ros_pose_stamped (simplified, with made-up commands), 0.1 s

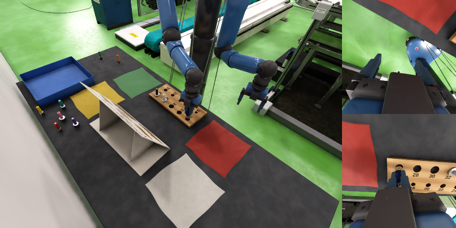R 427 184 85, 0 0 -100, -1 -100 0, 13. L 250 440 122, 0 0 -100, 0 -100 0, 94. Base. Camera 1034 413 786, -58 -32 -75, -51 86 3
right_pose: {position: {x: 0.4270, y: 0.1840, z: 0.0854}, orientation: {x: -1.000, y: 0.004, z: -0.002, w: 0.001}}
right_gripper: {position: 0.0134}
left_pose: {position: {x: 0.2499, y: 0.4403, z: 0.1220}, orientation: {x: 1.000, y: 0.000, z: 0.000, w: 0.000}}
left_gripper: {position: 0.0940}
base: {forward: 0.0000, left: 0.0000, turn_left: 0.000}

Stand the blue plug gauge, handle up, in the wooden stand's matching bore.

right_pose: {position: {x: 0.4271, y: 0.1839, z: 0.0841}, orientation: {x: -1.000, y: 0.004, z: -0.002, w: 0.001}}
right_gripper: {position: 0.0000}
left_pose: {position: {x: 0.2498, y: 0.4402, z: 0.1221}, orientation: {x: 1.000, y: 0.000, z: 0.001, w: 0.000}}
base: {forward: 0.0000, left: 0.0001, turn_left: 0.000}
